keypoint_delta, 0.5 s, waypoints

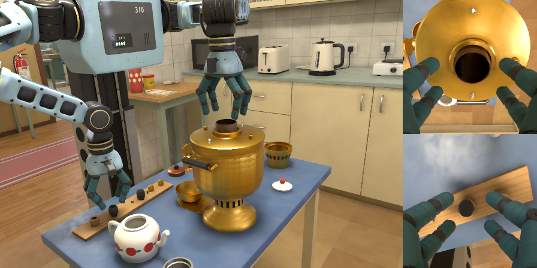R -260 402 697, 0 100 1, -86 0 -51, 33, tips 19 -24 131, 19 25 131, -19 25 131, -19 -25 131. L 43 183 699, 0 100 -1, 77 0 -64, 62, tips 19 39 131, 19 -40 131, -19 -40 131, -19 40 131. Base. Camera 476, -2 33 95, 100 6 0

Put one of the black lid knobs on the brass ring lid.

R506536501504499502496499497t500499501i500500501m500500500r500500500 L425511584461500523539499478t500476497i500531495m500531495r500469495 B500500500
